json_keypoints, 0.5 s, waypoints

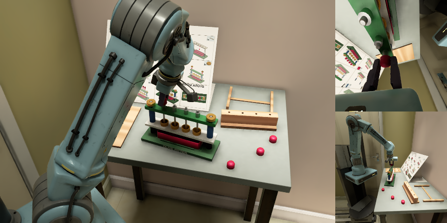R 462 154 163, -11 24 -97, -92 -39 1, 23. Base. Camera -27 -457 736, 50 60 -62, 75 -66 -3
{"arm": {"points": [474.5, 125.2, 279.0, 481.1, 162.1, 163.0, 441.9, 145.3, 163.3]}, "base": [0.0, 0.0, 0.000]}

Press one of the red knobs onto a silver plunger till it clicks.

{"arm": {"points": [474.4, 125.3, 270.3, 475.2, 159.7, 154.3, 447.6, 147.8, 154.5]}, "base": [-0.1, -0.1, 0.000]}
